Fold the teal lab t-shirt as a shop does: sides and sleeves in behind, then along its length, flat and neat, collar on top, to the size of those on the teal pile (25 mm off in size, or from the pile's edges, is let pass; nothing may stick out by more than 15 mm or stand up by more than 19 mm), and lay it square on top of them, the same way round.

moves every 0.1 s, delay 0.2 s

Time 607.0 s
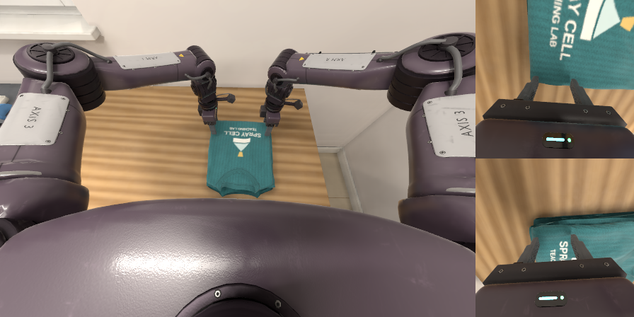C564 R537644358494600500498500400071e582542307 L478644362505600500497500400071e426547314

R521493487500500509500 L480492487500500491500
R522494487500500509507e530499482 L479494487500500491507
R520496487500500509500e527499482 L480497488499500491500
R517498488500500509506 L482498489499500490506
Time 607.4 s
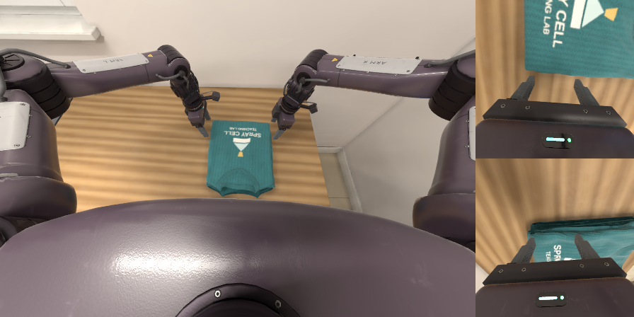C564 R545641354481598501498500400087e598541300 L470641358519598499497499400087e410547308

R516499488500500510500 L483499489499500490500
R516499488501500511506 L484499490500500490506
R516499488501500511500 L484499489500500489500
R515500488500500510505 L484499489499500489505
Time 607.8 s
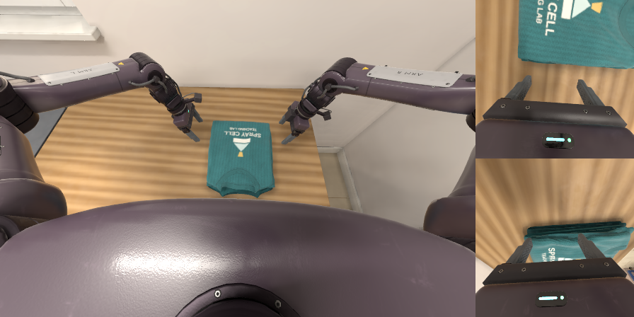C564 R552640349467594501497500400099e610542291 L462640354533594498497499400099e398548299

R514500488500500510500 L484500490499500490500
R514501489500500510504 L485501490500500490504
R513502490500500509500 L487502491500500491500
R510502491500500507500 L489502492500500493500
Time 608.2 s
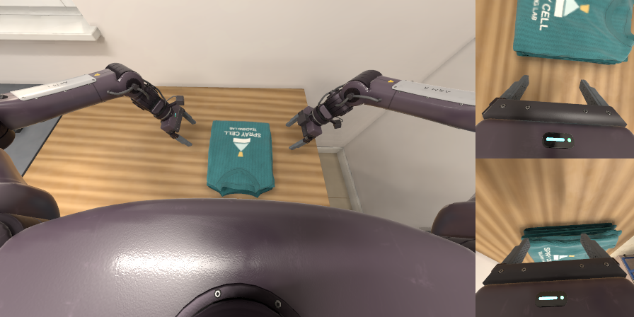C564 R559640344452588502497501400109e619544281 L454641350548588497496498400108e389550291

R507502493500500505500 L492501494500500495500
R505501496501500504500 L494501496499500496500
R503500497
L499500498
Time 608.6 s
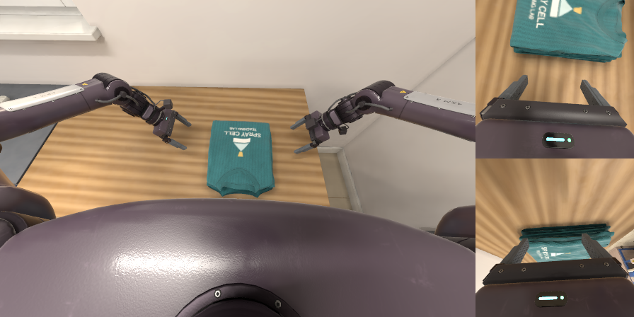C564 R563641341443582502498501400108e623547275 L450641347556582497496498400108e384552285

hold
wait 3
R499499499
hold
hold
